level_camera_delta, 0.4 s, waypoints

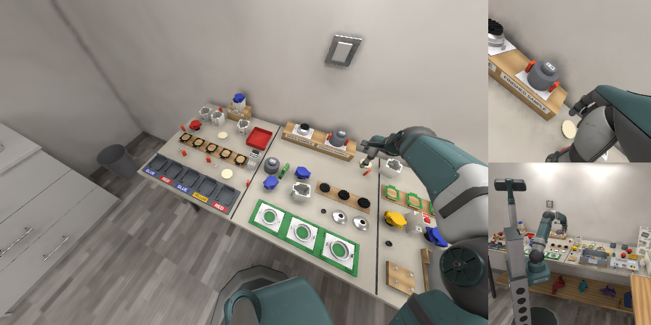R 477 517 389, -1 100 -1, 49 1 87, 48, tips 15 4 124, 15 90 125, 6 43 74. Base. Head 76 55. Camera 633, 0 82 57, 100 0 0

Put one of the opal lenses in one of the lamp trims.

R589502545501508499501t500500500i500500500m500500500 B500500500
